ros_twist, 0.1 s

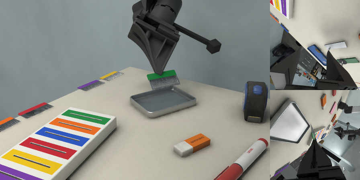R 356 -202 77, -16 85 -49, -60 31 73, 0. L 318 306 106, 55 -11 -83, -46 78 -41, 75. Camera 71 246 272, 56 -72 -41, -79 -61 -3

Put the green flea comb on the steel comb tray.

right_twist: {linear: {x: 0.001, y: -0.001, z: -0.003}, angular: {x: 0.00, y: 0.00, z: 0.00}}
right_gripper: {position: 0.000}
left_twist: {linear: {x: 0.000, y: 0.000, z: 0.000}, angular: {x: 0.00, y: 0.00, z: 0.00}}
left_gripper: {position: 0.075}
